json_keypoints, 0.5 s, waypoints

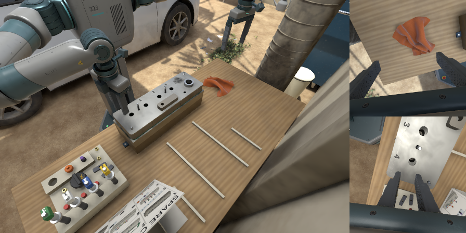R 482 -211 992, -1 1 -100, 98 17 0, 33. L 543 447 1039, 0 0 -100, -18 -98 0, 128. Base. Camera 918 -356 1482, -43 43 -79, 70 72 1
{"right": {"points": [482.4, -212.3, 1112.2, 455.8, -215.9, 992.3, 507.8, -206.7, 992.1]}, "left": {"points": [543.0, 447.5, 1158.9, 529.6, 374.8, 1039.0, 556.5, 519.9, 1038.8]}, "base": [0.0, 0.0, 0.000]}

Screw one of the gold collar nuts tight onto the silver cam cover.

{"right": {"points": [432.9, -353.0, 1068.0, 411.1, -359.4, 948.0, 453.7, -345.5, 947.9]}, "left": {"points": [542.8, 446.1, 1159.7, 529.4, 373.5, 1039.7, 556.3, 518.7, 1039.8]}, "base": [-0.1, 0.1, 0.000]}
